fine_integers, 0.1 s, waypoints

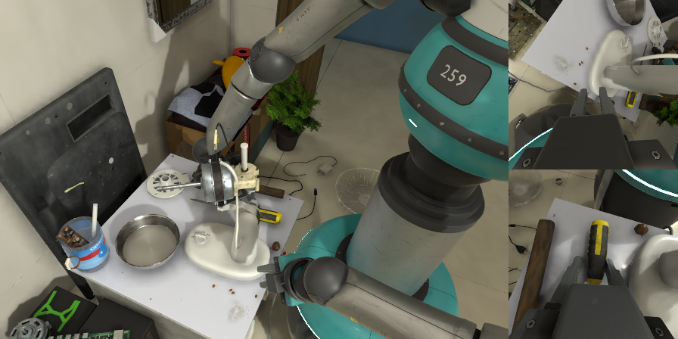R 158 -302 15, -45 32 -83, 57 82 0, 40. L 238 -75 106, 12 -56 -82, -13 -83 54, 20. Camera 431 223 752, -32 -64 -70, -92 40 6
15765,-30154,1478,-7748,-24564,-2377,4009,23813,-7453,10638,25464,-1218,2044,1967

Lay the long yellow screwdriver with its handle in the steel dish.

15997,-29806,1397,-7754,-24697,-2520,0,23798,-7511,10603,25541,-1220,1995,1968
